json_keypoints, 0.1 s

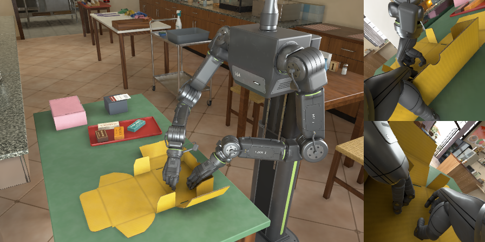R 465 33 13, 0 1 -100, 64 76 1, 16, tips 14 20 91, 13 61 94, 5 36 62, -8 34 55, -18 33 50. L 365 60 14, -2 -13 -99, -97 24 -1, 81, tips 10 5 104, 18 -89 104, 4 -91 104, -10 -90 102, -23 -86 87. Base. Camera 901 884 796, -43 -78 -46, -88 48 0
{"right": {"points": [464.9, 31.1, 132.8, 453.3, 18.9, 12.6, 476.6, 46.5, 13.0], "thumb": [14.1, 20.0, 90.7], "index": [13.4, 60.8, 93.9], "middle": [5.3, 36.5, 62.0], "ring": [-8.1, 33.9, 55.0], "little": [-17.6, 32.9, 49.7]}, "left": {"points": [367.3, 76.2, 133.1, 315.8, 71.9, 13.7, 413.6, 48.1, 14.7], "thumb": [10.4, 5.3, 104.4], "index": [17.7, -89.1, 104.2], "middle": [4.0, -90.8, 103.8], "ring": [-10.5, -89.7, 102.4], "little": [-23.1, -86.0, 86.8]}, "base": [0.0, 0.0, 0.000]}

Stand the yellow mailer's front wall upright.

{"right": {"points": [478.6, -3.7, 175.4, 465.7, -13.0, 55.1, 484.9, 17.0, 56.0], "thumb": [13.9, 20.1, 90.1], "index": [14.4, 58.8, 91.9], "middle": [5.3, 36.5, 62.1], "ring": [-8.2, 34.0, 54.7], "little": [-17.4, 33.0, 49.8]}, "left": {"points": [368.3, 76.3, 125.0, 315.2, 72.5, 6.3, 412.9, 48.6, 5.9], "thumb": [10.6, 5.9, 103.3], "index": [17.6, -89.4, 104.4], "middle": [3.0, -89.8, 105.8], "ring": [-10.4, -89.9, 102.4], "little": [-23.6, -87.5, 85.6]}}
